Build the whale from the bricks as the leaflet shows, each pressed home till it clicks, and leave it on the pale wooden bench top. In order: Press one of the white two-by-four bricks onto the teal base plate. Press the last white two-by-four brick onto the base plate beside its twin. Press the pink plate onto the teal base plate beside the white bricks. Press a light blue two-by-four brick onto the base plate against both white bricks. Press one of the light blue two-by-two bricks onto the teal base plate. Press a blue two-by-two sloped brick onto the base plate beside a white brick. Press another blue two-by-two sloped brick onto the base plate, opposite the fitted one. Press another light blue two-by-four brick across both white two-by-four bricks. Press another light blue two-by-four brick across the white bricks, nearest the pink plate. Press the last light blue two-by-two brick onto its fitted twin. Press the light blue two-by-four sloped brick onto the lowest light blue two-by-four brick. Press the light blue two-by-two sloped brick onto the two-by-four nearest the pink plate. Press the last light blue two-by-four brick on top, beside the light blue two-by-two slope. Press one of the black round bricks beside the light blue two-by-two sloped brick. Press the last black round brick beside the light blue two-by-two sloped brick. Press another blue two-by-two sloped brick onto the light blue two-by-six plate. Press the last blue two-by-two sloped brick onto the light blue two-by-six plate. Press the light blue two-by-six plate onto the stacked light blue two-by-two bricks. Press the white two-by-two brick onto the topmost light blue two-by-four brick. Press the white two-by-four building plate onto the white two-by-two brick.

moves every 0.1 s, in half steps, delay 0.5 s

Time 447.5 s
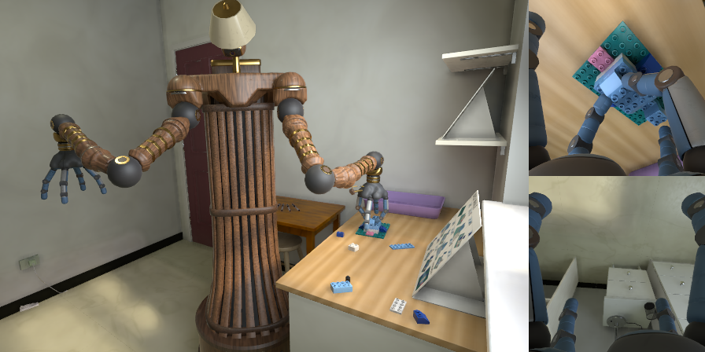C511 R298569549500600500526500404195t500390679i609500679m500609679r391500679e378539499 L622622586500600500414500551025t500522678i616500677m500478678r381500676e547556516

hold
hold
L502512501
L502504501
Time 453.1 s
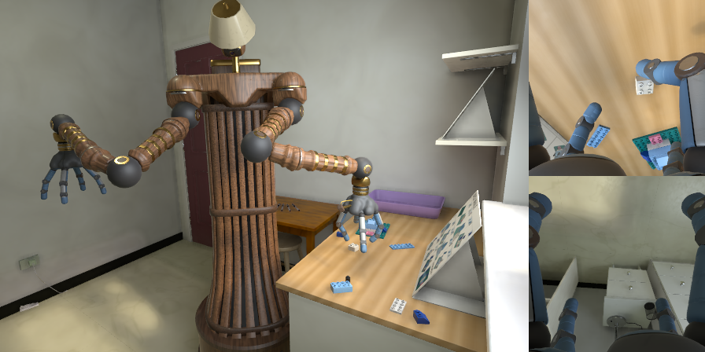C511 R298569548500600500526500404195t500390679i609500679m500609679r391500679e378539499 L585621521500600500402500518075t500547679i644500659m500453679r354500658e487520507

L442512392498484499500e483484507
L447512405497486500500
L457510422497488500500
L471508447499490502500
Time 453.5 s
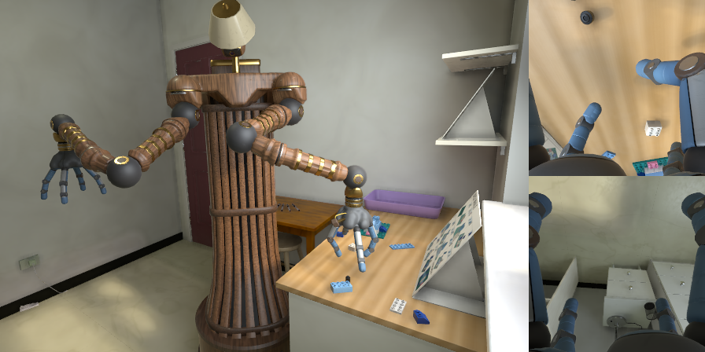C511 R298569549500600500526500404195t500390679i609500679m500609679r391500679e378540499 L571624496500600500400500504075t500547679i644500660m500453679r354500658e477513510

L484506471
L494502488497498500500
hold
hold
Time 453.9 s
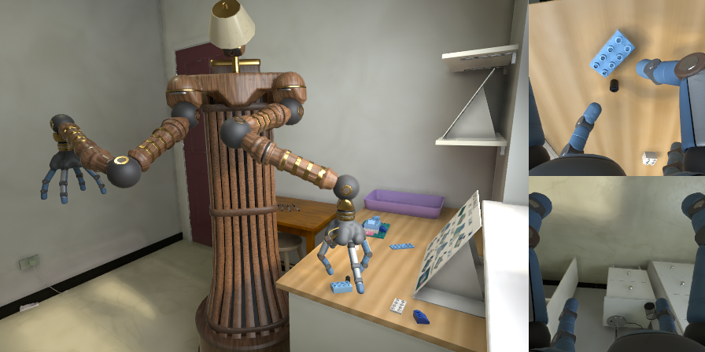C511 R298569548500600500526500404195t500390679i609500679m500609679r391500679e378539499 L559627474500600501400500493075t500547679i644500660m500453679r354500658e473511512

hold
L503510502
L503518502
L502522504e506512499
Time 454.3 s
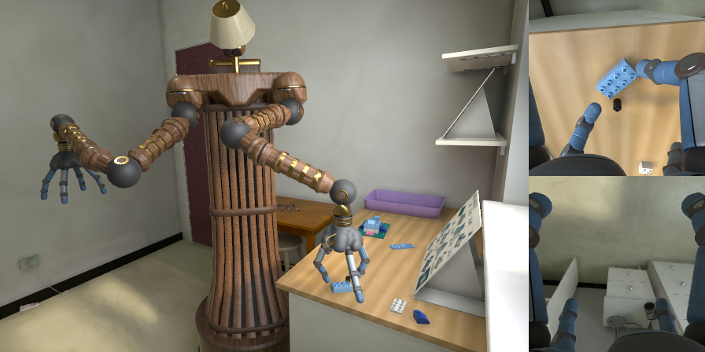C511 R298569549500600500526500404195t500390679i609500679m500609679r391500679e378539499 L556628470500600500401500490075t500547679i644500660m500453679r354500658e473511512

L500522503e510512497
L502516501e510512497
L502510501e506510499
hold
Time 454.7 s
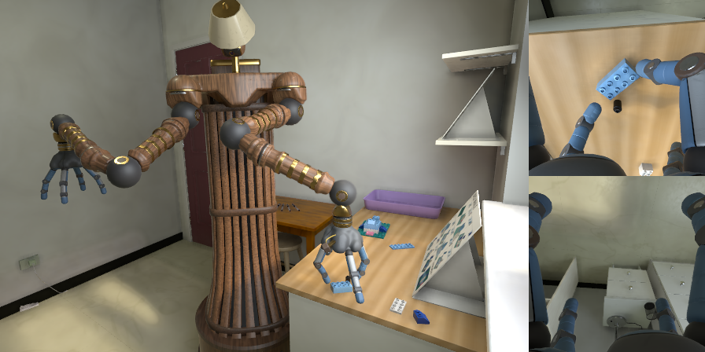C511 R298569549500600500526500404195t500390679i609500679m500609679r391500679e378539499 L556631470500600500401500490075t500547679i644500660m500453679r354500658e473513512

hold
Lt500497500i502500498m500503500
Lt500494500m500505500
hold
